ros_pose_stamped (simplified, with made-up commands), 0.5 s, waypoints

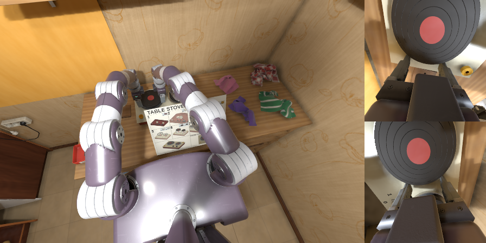R 618 -22 84, 9 3 -100, 100 0 9, 75. L 617 127 82, 6 4 -100, -100 -1 -6, 75. Base. Camera 6 -15 829, 46 -11 -88, -23 -97 0
right_pose: {position: {x: 0.6180, y: -0.0222, z: 0.0841}, orientation: {x: 0.705, y: 0.708, z: 0.044, w: 0.022}}
right_gripper: {position: 0.0751}
left_pose: {position: {x: 0.6174, y: 0.1275, z: 0.0818}, orientation: {x: -0.711, y: 0.703, z: -0.009, w: 0.036}}
left_gripper: {position: 0.0749}
base: {forward: 0.0000, left: 0.0000, turn_left: 0.000}

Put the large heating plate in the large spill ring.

right_pose: {position: {x: 0.6182, y: -0.0139, z: 0.0832}, orientation: {x: 0.706, y: 0.706, z: 0.051, w: 0.014}}
right_gripper: {position: 0.0739}
left_pose: {position: {x: 0.6177, y: 0.1200, z: 0.0810}, orientation: {x: -0.710, y: 0.703, z: -0.017, w: 0.025}}
left_gripper: {position: 0.0737}
base: {forward: 0.0000, left: -0.0002, turn_left: 0.000}
